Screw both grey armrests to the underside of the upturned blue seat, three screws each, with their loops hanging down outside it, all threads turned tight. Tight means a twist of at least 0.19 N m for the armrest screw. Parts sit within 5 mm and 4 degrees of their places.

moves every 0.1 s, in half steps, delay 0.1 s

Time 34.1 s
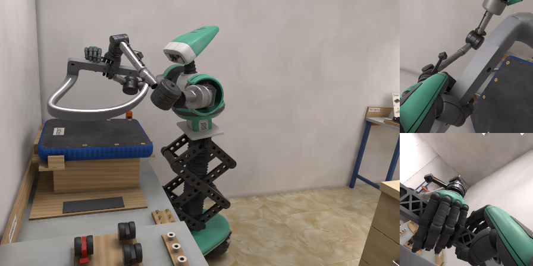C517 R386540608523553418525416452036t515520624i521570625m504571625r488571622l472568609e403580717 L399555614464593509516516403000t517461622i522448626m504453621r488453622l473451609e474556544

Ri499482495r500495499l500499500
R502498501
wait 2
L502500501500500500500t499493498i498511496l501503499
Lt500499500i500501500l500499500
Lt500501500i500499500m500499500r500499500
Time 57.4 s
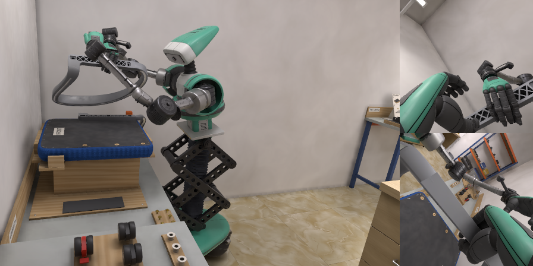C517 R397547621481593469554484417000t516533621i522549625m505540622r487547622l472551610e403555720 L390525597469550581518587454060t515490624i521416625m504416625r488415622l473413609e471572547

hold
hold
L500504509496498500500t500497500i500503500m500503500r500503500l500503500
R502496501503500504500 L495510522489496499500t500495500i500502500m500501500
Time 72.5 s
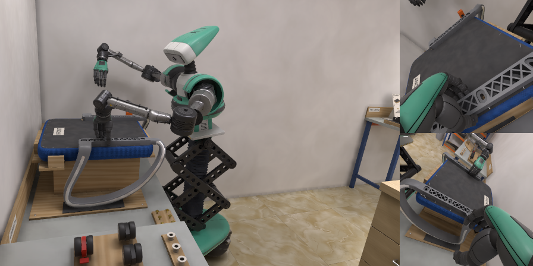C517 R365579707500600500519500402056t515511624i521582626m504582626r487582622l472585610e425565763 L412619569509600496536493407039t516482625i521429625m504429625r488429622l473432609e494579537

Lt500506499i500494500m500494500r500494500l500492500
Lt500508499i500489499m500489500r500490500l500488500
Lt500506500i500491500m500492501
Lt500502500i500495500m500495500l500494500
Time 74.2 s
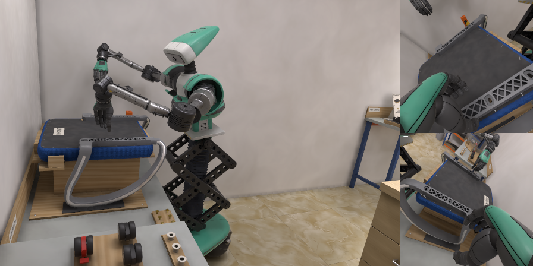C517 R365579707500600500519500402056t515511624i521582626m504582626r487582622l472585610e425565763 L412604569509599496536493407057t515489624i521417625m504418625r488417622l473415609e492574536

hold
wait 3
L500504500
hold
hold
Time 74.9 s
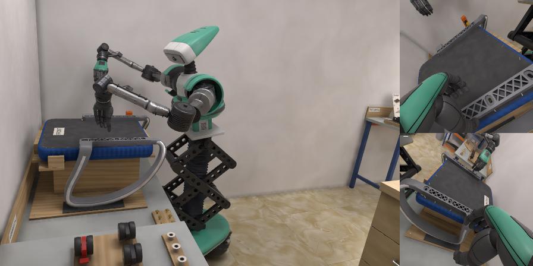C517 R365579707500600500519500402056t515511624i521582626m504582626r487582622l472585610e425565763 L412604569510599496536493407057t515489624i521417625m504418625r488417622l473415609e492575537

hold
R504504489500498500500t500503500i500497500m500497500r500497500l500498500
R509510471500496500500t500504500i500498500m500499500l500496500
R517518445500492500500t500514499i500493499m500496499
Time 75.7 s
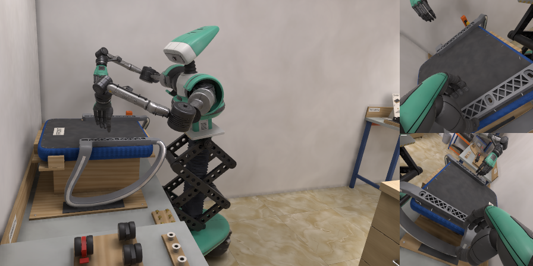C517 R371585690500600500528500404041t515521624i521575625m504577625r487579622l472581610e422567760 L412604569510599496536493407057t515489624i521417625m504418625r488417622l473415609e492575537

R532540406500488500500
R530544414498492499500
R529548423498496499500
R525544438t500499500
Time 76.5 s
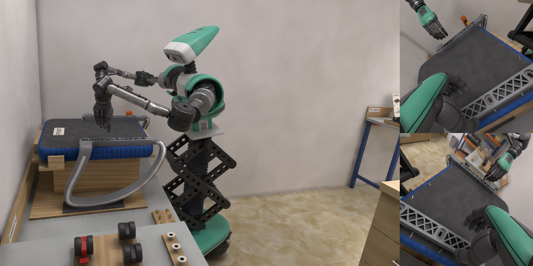C517 R381601662500600500535500406048t515516624i521578625m504578625r487579622l472581610e414574750 L412604569510599496536493407057t515489624i521417625m504418625r488417622l473415609e492575537

hold
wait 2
R502508501499498502500
R503520502501498503500
R503536502e507502508
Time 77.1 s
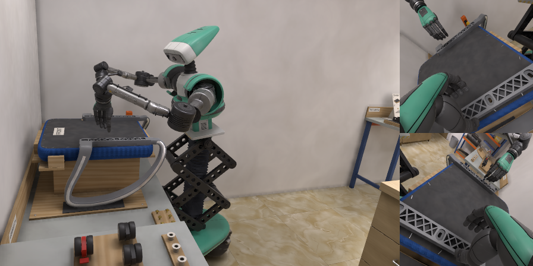C517 R381602662500600500536500407048t515515624i521579625m504578625r487579622l472581610e415575750 L412604569510599496536493407057t515489624i521417625m504418625r488417622l473415609e492575537

R503550502501500503500
R503554502
R502550501
R500536500
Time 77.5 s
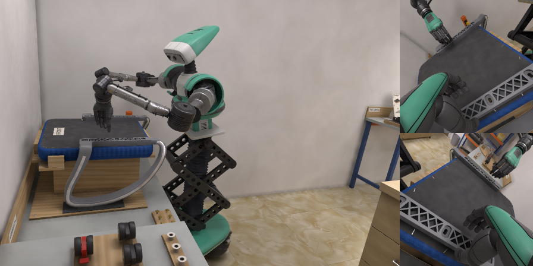C517 R382612662498600500536501407048t515515624i521579625m504578625r487579622l472581610e416576752 L412604569510599496536493407057t515489624i521417625m504418625r488417622l473415609e492574537

R501522498
R503510499
hold
hold
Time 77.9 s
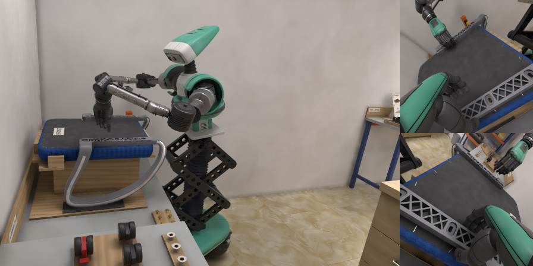C517 R382616662498600500536501407048t515515624i521579625m504578625r487579622l472581610e417577752 L412604569510599496536493407057t515489624i521417625m504418625r488417622l473415609e492574537

Rt500503500i500497500m500498500r500497500l500499500
Rt500505500i500495500m500495500r500495500l500497500
Rr500495500l500497500
Rt500504500i500495500m500496500r500495500l500497500
Rt500503500i500495500m500496500r500494500l500496500
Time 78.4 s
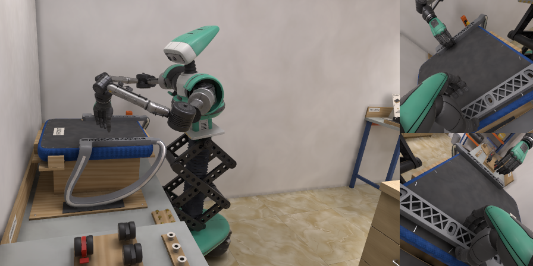C517 R382616662498600500536501407040t515519624i521574625m504574625r487575622l472579610e417577752 L412604569510599496536493407057t515489624i521417625m504418625r488417622l473415609e492574537

Rt500499500i500495500m500501500r500494500
Rt500506499i500498500m500499500l500493500
Rt501520496i500493498m500496499
R497500501t502532491i500487497m500492498r501496499
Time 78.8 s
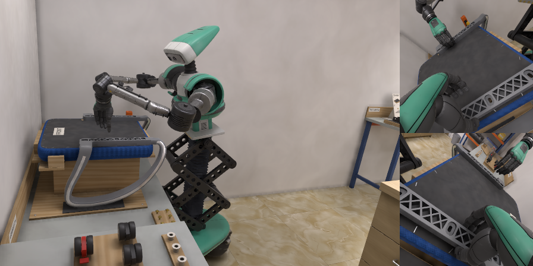C517 R382616662498600500536501407039t516518624i521571626m504573625r487570622l473574610e417577752 L412604569509599496536493407057t515489624i521417625m504418625r488417622l473415609e492574537

Rt501532490i500485496r501495498
Rt501532489i499482495m500491497l500498500
Rm500490497
Rr500495499l500498500
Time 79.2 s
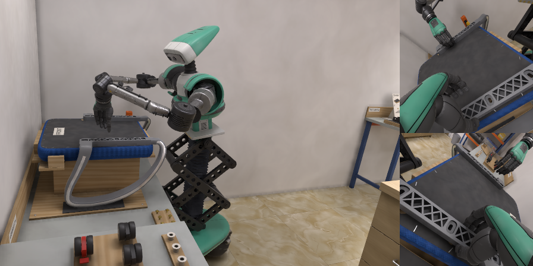C517 R382616662498600500536501407034t517523624i521572625m504572625r488571622l473570610e417577752 L412604569510599496536493407057t515489624i521417625m504418625r488417622l473415609e492574537

R500498500
R500494500
R500486500
R500480500
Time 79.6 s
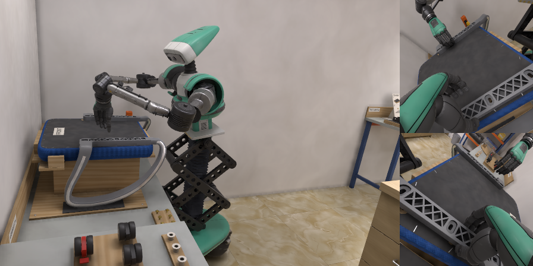C517 R381616662498600500536501407034t517523624i520572625m504571625r487571622l473568610e416577752 L412604569510599496536493407057t515489624i521417625m504418625r488417622l473415609e492574537

R501478498
R503484499t499532489
R503488499
hold
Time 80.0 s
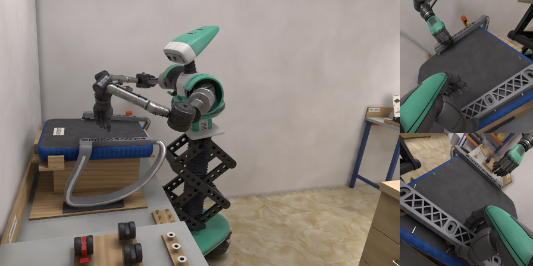C517 R381613662498600500536500407034t517522624i520571625m504571625r487570622l473568610e416577752 L412604569510599496536493407057t515489624i521417625m504418625r488417622l473415609e492574537

hold
hold
R497496501503498499500
R490496501505498498500
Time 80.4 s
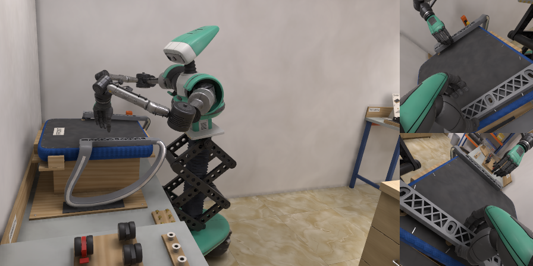C517 R381613662498600500536500407034t517522624i520571625m504571625r487570622l473568610e416577752 L411604569510599496536493407057t515489624i521417625m504418625r488417622l473415609e492574537

R481496501508496498500
R477498501513496498500
R475494500513494498500t498532489m501492498
R477492501513496498500
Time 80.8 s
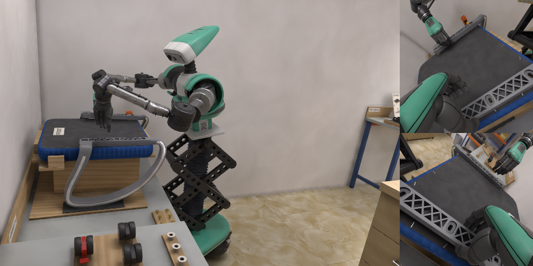C517 R378613662500600504538503408034t517522624i520571625m504571625r487570622l473568610e414577748 L412604569510599496536493407057t515489624i521417625m504418625r488417622l473415609e492574537

R486492501
R493494501504498500500
R500496500504498500500r501496499l500498499
hold
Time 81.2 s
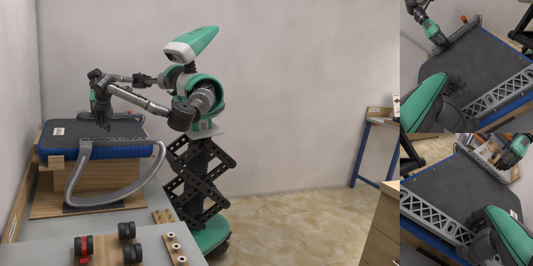C517 R374613663501600508540507409034t515522624i520571625m504571625r487571622l473568610e411577744 L411604569510599496536493407057t515489624i521417625m504418625r488417622l473415609e492574537

hold
R500494500
hold
R502496501502502501500
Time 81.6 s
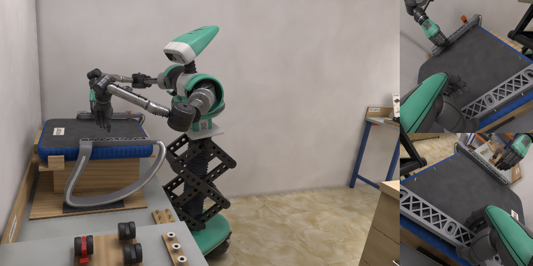C517 R374613663501600509540508409034t515522624i520571625m504571625r488571621l473567609e411577743 L411604569510599496536493407057t515489624i521417625m504418625r488417622l473415609e492574537

R503500499502504501500
R503504499504506500500
R503506499504506500500
R503508499
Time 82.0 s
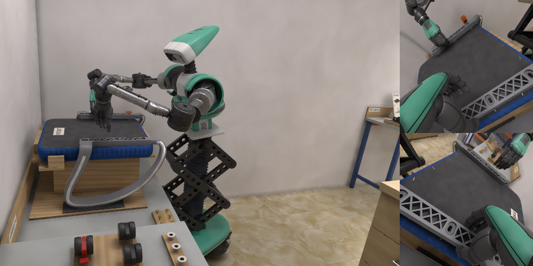C517 R375614663501600510538509408034t515522624i520571625m504571625r488571621l473567609e411577744 L412604569510599496536493407057t515489624i521417625m504418625r488417622l473415609e492574537

R503508499502502501500
R500504500t500533488r500496499l499501501
R500500500
R502498501
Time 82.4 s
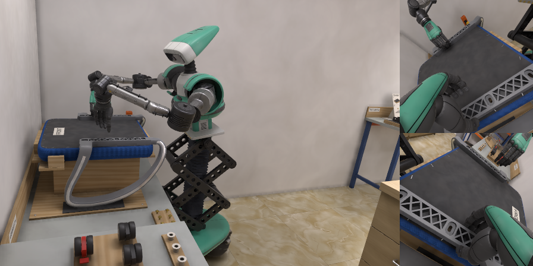C517 R375616662501600509536508407034t515522624i520571625m504571625r488571621l473567609e412578744 L411604569510599496536493407057t515489624i521417625m504418625r488417622l473415609e492574537

hold
hold
hold
R502500501500500500500t500517496i500491498m500496499r500498500
Rt501500500i500499500m500499500r500499500
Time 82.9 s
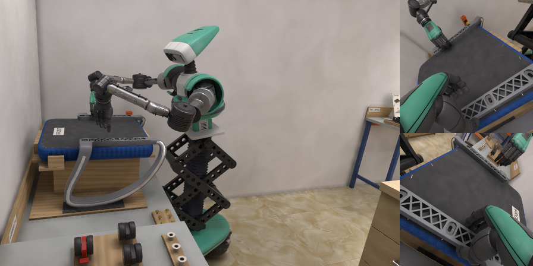C517 R375616662501600509536508407034t515522624i520571625m504571625r487571621l472567609e412578745 L412604569510599496536493407057t515489624i521417625m504418625r488417622l473415609e492574537

Rt500499500i500501500m500501500r500501500l500501500
R500500500503500499500t500499500i500502500m500502500r500502500l500502500
Rt499499500i500503500m500503500r500503500l500503500
Rt499498500i500503500m500503500r500503500l500504500
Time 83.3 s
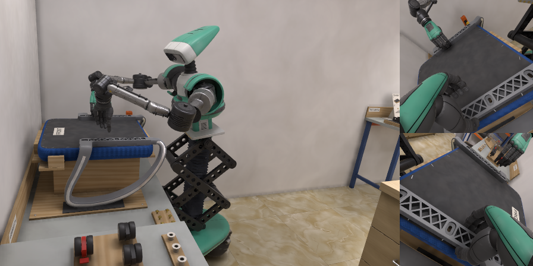C517 R375616662501600509536508407039t515519625i520573625m504573625r487572621l472568609e412578745 L412604569509599496536493407057t515489624i521417625m504418625r488417622l473415609e492574537

Rt500492499i500508500m500508500r500508500l499509500
Rt500491499i500509500m500509500r500509500l501512500
Rt500494500i501506500m500506500
Rt500498500l500507500
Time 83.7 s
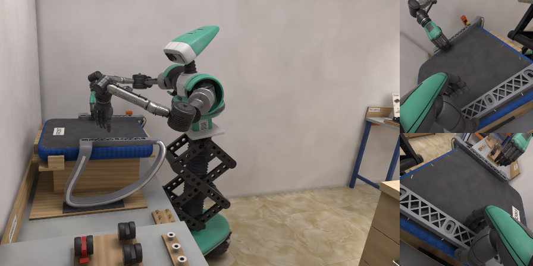C517 R375616662501600509536508407055t515511624i520582625m504582625r487581621l473580610e412578744 L412604569510599496536493407057t515489624i521417625m504418625r488417622l473415609e492574537

hold
hold
R500494500t500501500
R500484500
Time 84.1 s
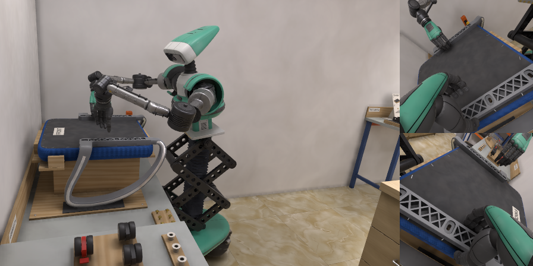C517 R375616662501600509536508407057t515511624i521582625m504582625r487583621l472584610e412578744 L412604569510599496536493407057t515489624i521417625m504418625r488417622l473415609e492574537

R500468500
R500450500e494478499
R500440500
R500442500
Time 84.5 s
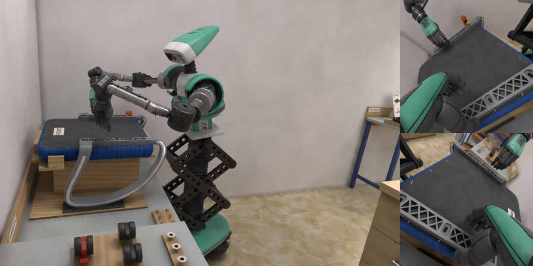C517 R375609662501600509536508407056t515511624i521582625m504582625r487583621l472584610e411576744 L412604569510599496536493407057t515489624i521417625m504418625r488417622l473415609e492574537

R500456500
R500476500
R500490500
hold
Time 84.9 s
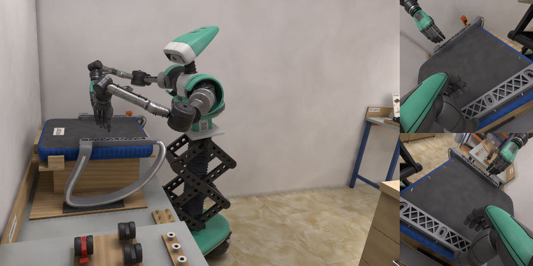C517 R375601662501600509536508407056t515511624i521582625m504582625r487583621l472584610e410573743 L412604569509599496536493407057t515489624i521417625m504418625r488417622l473415609e492575537

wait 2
Lt500502501i499497501m500505499r500501500
Lt499509501i497489501m500518489r500515495l500507500
Lt500517500i496485500m501532472r501535478l503527494
Lt500519498i495482497m502532460r502538458l506545472
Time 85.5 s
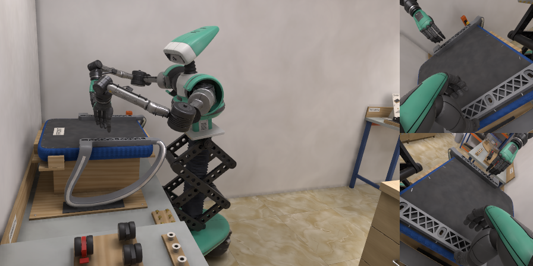C517 R375601662501600509536508407056t515511624i521582625m504582625r487583621l472584610e410573743 L412604569510599496536493407058t515492625i520413626m504425622r488421621l473417609e492575537

Lt500514498m501519462r501525452l505536456
Lm501507478l502516459
Lm501501491r501501490l500501479
Li500499500m500500497r501500498l500499493
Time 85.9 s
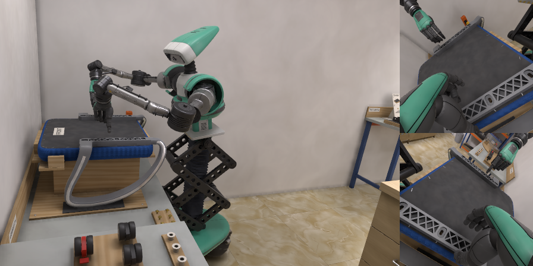C517 R375601662501600509536508407056t515511624i521582625m504582625r487583621l472584610e410573743 L412604569510599496536493407071t515512623i515395624m506456576r490460568l478462564e492575537

Lm500500498r500500498l501500498
R499494502 L505500498t500496501i499512502l501500498
R497484510 L519500495500498500500t500490501i499518498
R492468523 L540502486501494503500t500488501i500516496
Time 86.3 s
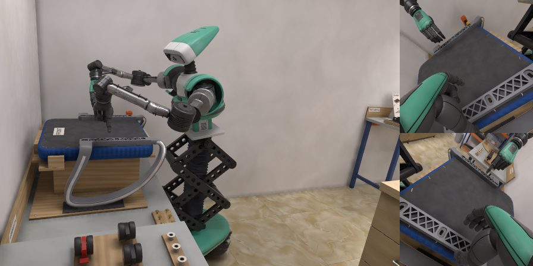C517 R374601663501600509536508407056t515512624i521582625m504582625r487583621l472584610e410572743 L412604569510599496536493407066t515510624i515402625m506456574r490460567l479461560e493575536

R488450542500502500500 L568502476502490505500t500488500i500512488e588484478
R485440560497504501500 L591502468502488505500t500490494i501511485
R484442578495508502500 L606502463502486505500t500488487i501511488
R482452593495510502500 L608504462503484504500t501489483i502510494
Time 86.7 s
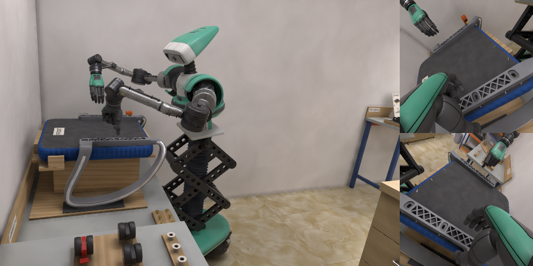C517 R372592670501600508535507407056t515512624i521582625m504582625r487583621l472584610e411570746 L424605565507600497542494409043t515496623i515420613m506456574r490460567l479461560e508572533

R481460604495512502500e540480555 L608504462504484505500t501490487i501509499
R482466607495514502500 L608506462504484505500t501488494i500505500
R483468605493514501500 L609506460502486505500t501489498i501504500
R486472595495512502500 L606512458503486504500t500496500
